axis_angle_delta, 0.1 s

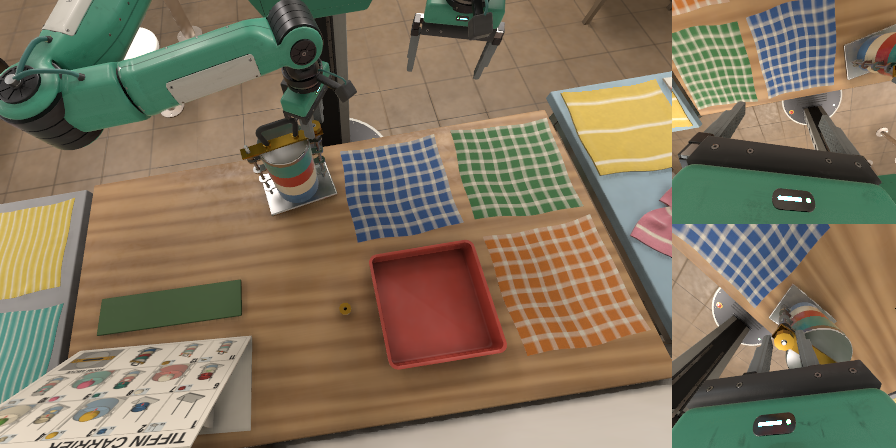R 376 -48 230, -1 0 -100, 84 -54 -1, 35. L 375 208 330, 0 -1 -100, -36 -93 1, 110. Base. Camera 816 -29 763, -36 -1 -93, 14 99 -6

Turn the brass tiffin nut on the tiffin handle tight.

right position: 0.0 0.0 -0.1; rotation: 0.00 0.00 1.00 26.0
left position: 0.0 0.0 0.0
base: 0.0 0.0 0.0
